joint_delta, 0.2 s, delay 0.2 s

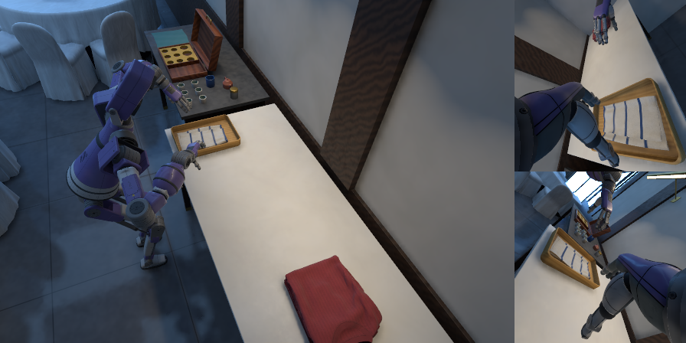R joints 160 94 -123 142 -82 37 152, 401 -176 202, 43 17 -89, 30 90 32, 96, tips 15 -12 123, 21 105 124, 4 106 125, -13 107 122. L joints 123 81 -65 140 94 -69 -5, 395 204 242, 29 16 -94, -49 87 0, 96, tips 15 12 123, 21 -102 125, 4 -106 125, -13 -107 122. Torso joints 380. Base. Camera 197 -1350 1416, 27 61 -75, 93 -37 4

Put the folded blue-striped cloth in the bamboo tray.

done
